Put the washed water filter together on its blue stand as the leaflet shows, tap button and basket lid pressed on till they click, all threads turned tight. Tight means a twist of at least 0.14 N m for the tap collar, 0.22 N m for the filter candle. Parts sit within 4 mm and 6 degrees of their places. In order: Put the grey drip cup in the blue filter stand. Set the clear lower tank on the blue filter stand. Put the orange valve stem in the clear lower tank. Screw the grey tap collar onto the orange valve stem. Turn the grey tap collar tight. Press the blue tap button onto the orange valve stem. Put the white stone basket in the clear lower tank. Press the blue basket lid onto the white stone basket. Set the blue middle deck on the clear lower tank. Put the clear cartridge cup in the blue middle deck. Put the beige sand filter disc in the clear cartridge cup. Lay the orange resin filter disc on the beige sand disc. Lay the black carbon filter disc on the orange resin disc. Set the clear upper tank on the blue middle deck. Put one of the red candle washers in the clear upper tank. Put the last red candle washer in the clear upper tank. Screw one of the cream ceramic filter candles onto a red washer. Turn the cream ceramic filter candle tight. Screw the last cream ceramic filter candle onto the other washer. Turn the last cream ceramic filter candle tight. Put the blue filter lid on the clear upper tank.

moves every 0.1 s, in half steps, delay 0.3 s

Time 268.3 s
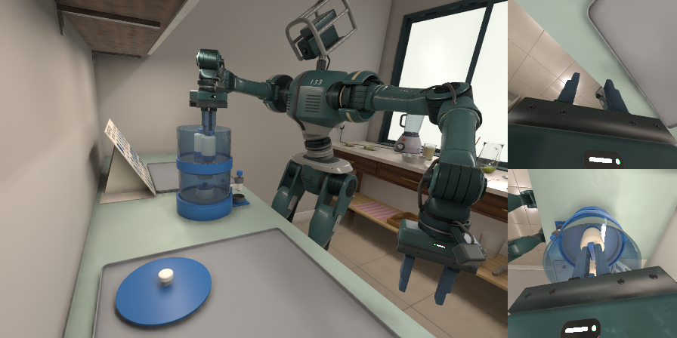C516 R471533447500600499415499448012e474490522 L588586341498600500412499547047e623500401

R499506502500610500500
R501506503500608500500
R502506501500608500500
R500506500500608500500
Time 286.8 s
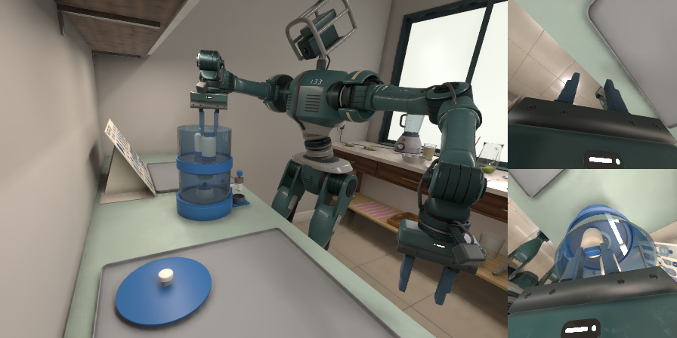C516 R471534447500600500400500505030e474490522 L587586341498600500412499547047e623500401

R502508501499608502500
R502508501500610500500
R502508501500610500500
R503508499500610500500
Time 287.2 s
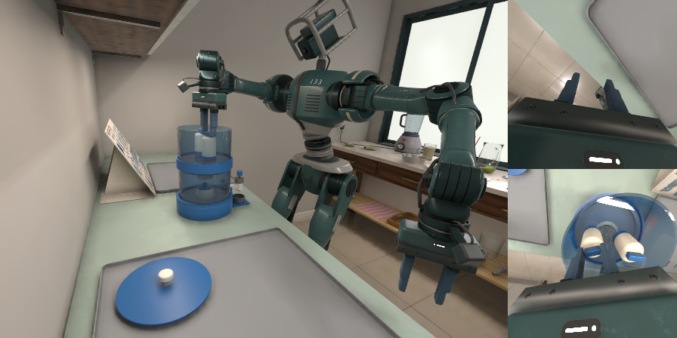C516 R471534447500600500429500570030e474491522 L587586341498600500412499547047e623500401

R503506499500608500500
R503504499500608500500
R501502498500610500500
R501502498499602502500
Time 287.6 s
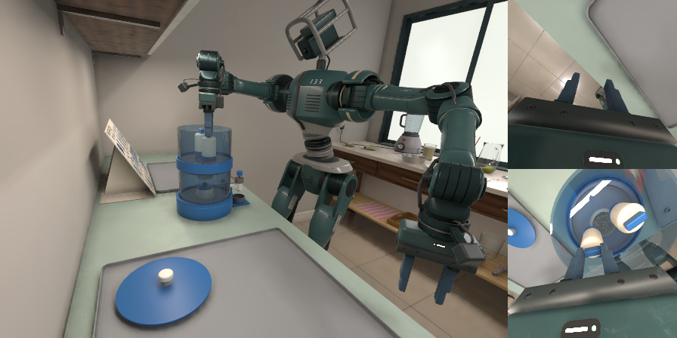C516 R471534447500600500515500599030e474491522 L587586341498600500412499547047e623500401

R501500498499562502500
hold
hold
hold
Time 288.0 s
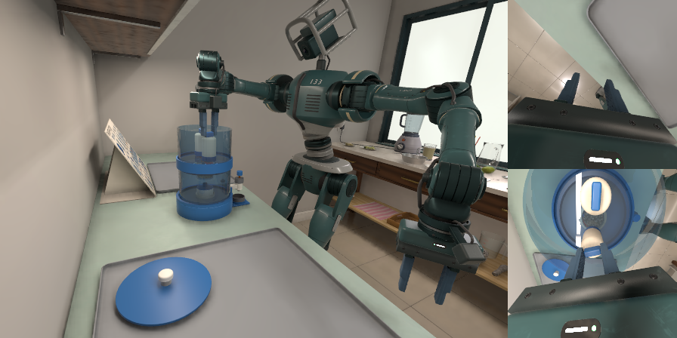C516 R471534448500600500576500565030e474491522 L587586341498600500412499547047e623500401

R501500498500500500514
hold
hold
hold
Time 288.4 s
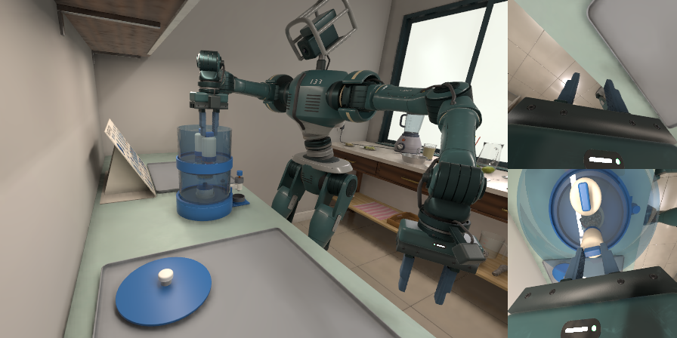C516 R471534447500600500581500558030e474491522 L587586341498600500412499547047e623500401

R500500500500478500500
R500500500500436500500
R500500500500406500500
R500500500500398500500
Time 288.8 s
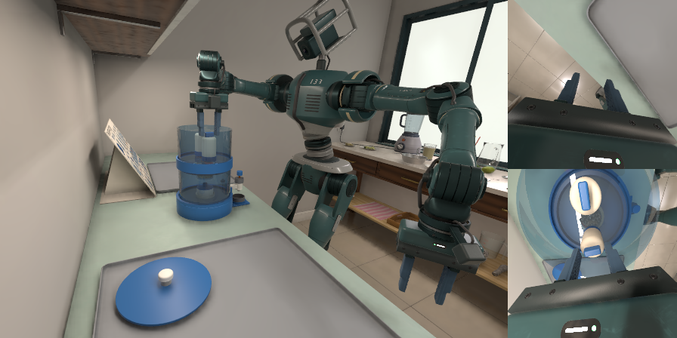C516 R472534447500600500580500560044e474491522 L587586341498600500412499547047e623500401

R500500500500398500500
R500500500500398500500
R500500500500398500500
R500500500500398500500
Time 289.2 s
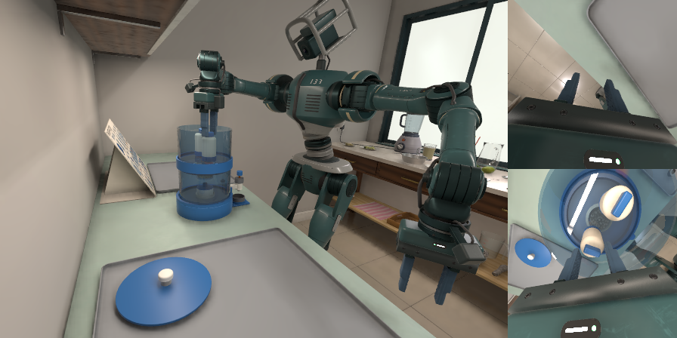C516 R472534447499600500514500599044e474491522 L587586341498600500412499547047e623500401

R500500500500398500500
R500500500500398500500
R500500500500398500500
R500500500500398500500
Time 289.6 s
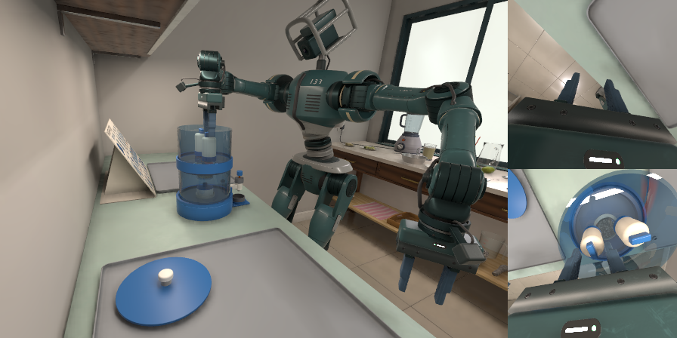C516 R472534447499600499448500585044e474491522 L587586341498600500412499547047e623500401

R498500499500398500500
R498500499502398501500
R500500500502398501500
R500500500501398498500
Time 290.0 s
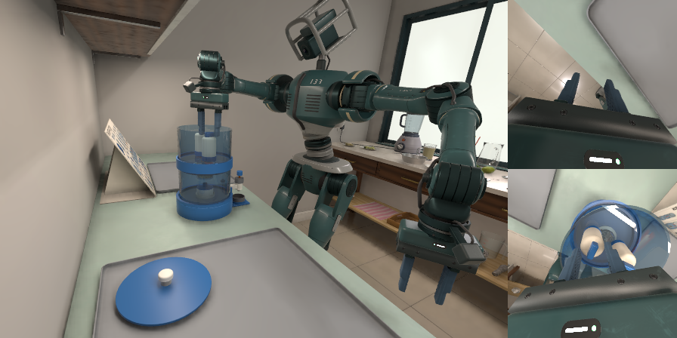C516 R472534447499600499403500523044e473491522 L587586341498600500412499547047e623500401

R500500500501422498500
R500502500500464500500
hold
R500500500
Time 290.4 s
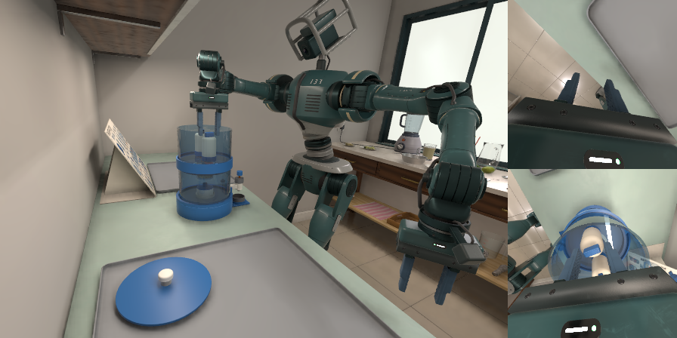C516 R471534447500600500413500450044e474491522 L587586341498600500412499547047e623500401

R500500500500500500460
R500500500500500500460
R500500500500500500460
hold
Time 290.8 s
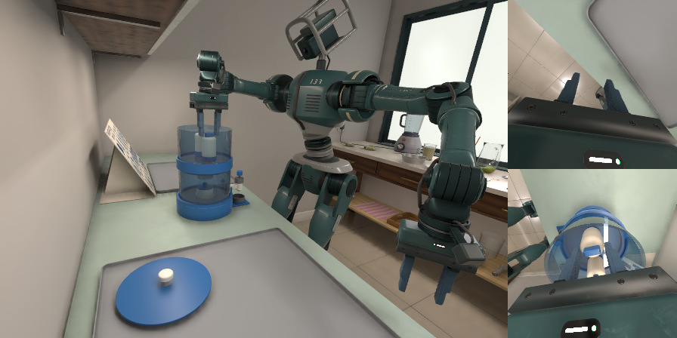C516 R471534447499600499418499442044e474491522 L587586341498600500412499547047e623500401

hold
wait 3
R500502500500520500500
R500508500500556500500
R500514500500580500500
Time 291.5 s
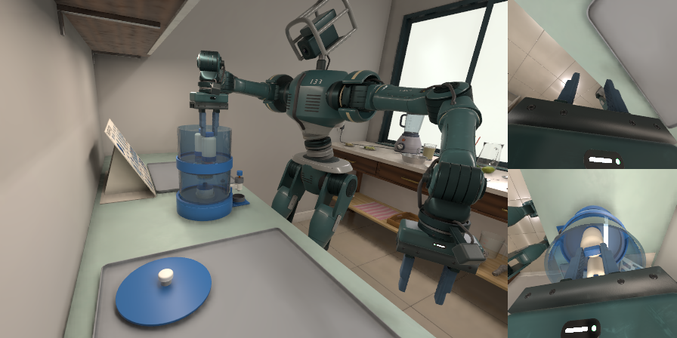C516 R471534447499600499418499442030e474491522 L587586341498600500412499547047e623500401

R500520500500586500500
R500526500500588500500
R500528500500588500500
R500532500500582500500
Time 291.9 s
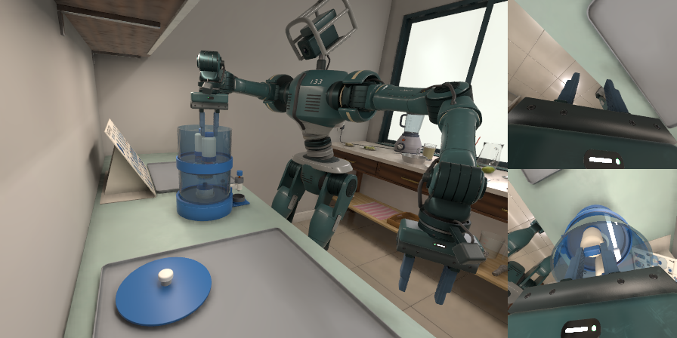C516 R471534447500600499401500483030e474491522 L588586342498600500412499547047e622500401

R500532500501570498500
R500530500503556499500
R500530500503546499500
R500530500503536499500
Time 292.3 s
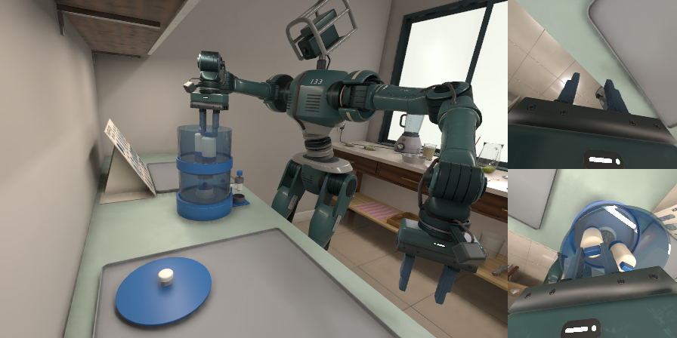C516 R471535447499600498411500545030e473491522 L588586342498600499412499547047e622500401

R500532500503528499500
R500532500503520499500
R500532500501514498500
R500532500502512496500
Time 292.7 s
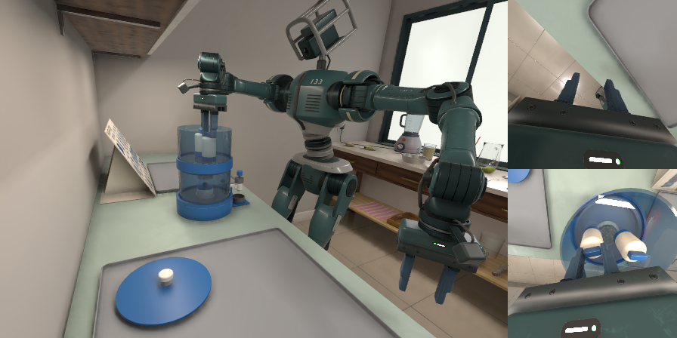C516 R471535447499600498428500569030e473491522 L588586342498600499412499547047e622500401

R500532500504510497500
R500534500504508497500
R500534500503506499500
R500534500503506499500
